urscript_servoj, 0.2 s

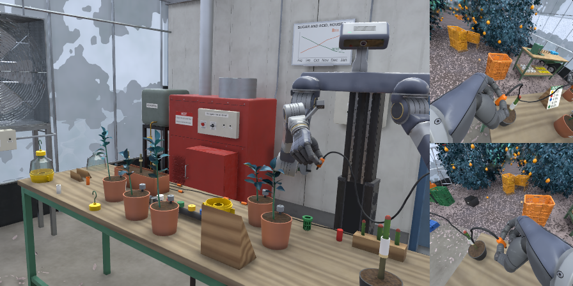R joints -9 39 -14 100 26 -85 44, 520 66 372, -5 65 -76, 100 8 0, 3, tips 18 34 106, 20 58 108, 6 45 63, -10 43 56, -22 42 50. L joints 50 51 0 69 65 -108 -2, 502 409 373, 3 -78 -62, -100 -3 0, 2, tips 20 -34 106, 18 -57 108, 6 -45 63, -10 -43 56, -22 -42 50. Torso joints 763. Base. Camera 1555 472 624, -77 -62 -18, -63 78 3
servoj([-0.1579, 0.6774, -0.2378, 1.7405, 0.4516, -1.4895, 0.7632]) # right
rq_move(248) # right
set_thumb([0.018, 0.034, 0.106]) # right
set_index([0.020, 0.058, 0.108]) # right
set_middle([0.006, 0.045, 0.063]) # right
set_ring([-0.010, 0.043, 0.056]) # right
set_little([-0.022, 0.042, 0.050]) # right
servoj([0.8789, 0.8872, 0.0068, 1.1961, 1.1349, -1.8819, -0.0319]) # left
rq_move(250) # left
set_thumb([0.020, -0.034, 0.106]) # left
set_index([0.018, -0.057, 0.108]) # left
set_middle([0.006, -0.045, 0.063]) # left
set_ring([-0.010, -0.043, 0.056]) # left
set_little([-0.022, -0.042, 0.050]) # left
set_torso([0.763])
set_base([0.000, 0.000, 0.0000])

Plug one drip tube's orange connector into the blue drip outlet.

servoj([-0.1528, 0.6730, -0.2351, 1.7498, 0.4562, -1.4936, 0.7602]) # right
rq_move(253) # right
set_thumb([0.020, 0.045, 0.100]) # right
set_index([0.021, 0.046, 0.100]) # right
set_ring([-0.010, 0.044, 0.056]) # right
servoj([0.8770, 0.8818, 0.0073, 1.2127, 1.1363, -1.8848, -0.0230]) # left
rq_move(255) # left
set_thumb([0.020, -0.048, 0.098]) # left
set_index([0.021, -0.043, 0.099]) # left
set_ring([-0.010, -0.044, 0.055]) # left
set_base([-0.002, -0.007, 0.0062])
